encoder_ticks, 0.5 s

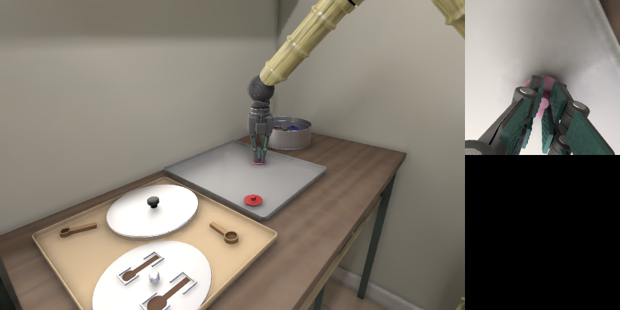R joints 140 1 -6 99 5 -42 61, 774 -280 33, 0 1 -100, -94 -34 0, 11. Torso joints 478. Base. Camera 547 555 408, 34 -85 -40, -93 -36 -1
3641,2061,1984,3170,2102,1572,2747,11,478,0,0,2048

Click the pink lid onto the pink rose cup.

3692,2082,1967,3174,2082,1527,2736,0,478,0,0,2048
